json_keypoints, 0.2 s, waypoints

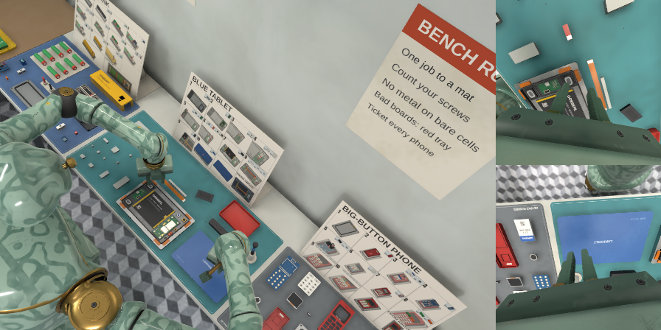R 404 -324 86, 0 0 -100, -16 99 0, 13. L 470 68 54, 0 0 -100, 83 -55 0, 34. Base. Camera 57 -499 1282, 48 27 -84, 68 -72 15
{"right": {"points": [404.6, -324.1, 205.6, 407.0, -340.4, 85.5, 401.5, -307.5, 85.6]}, "left": {"points": [470.5, 68.0, 173.7, 492.5, 53.1, 53.6, 447.7, 82.8, 53.8]}, "base": [0.0, 0.0, 0.000]}

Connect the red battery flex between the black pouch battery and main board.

{"right": {"points": [404.5, -324.0, 205.6, 406.9, -340.4, 85.6, 401.4, -307.5, 85.6]}, "left": {"points": [475.7, 98.4, 174.2, 491.0, 76.7, 54.1, 459.5, 120.3, 54.3]}, "base": [0.0, -0.1, 0.000]}
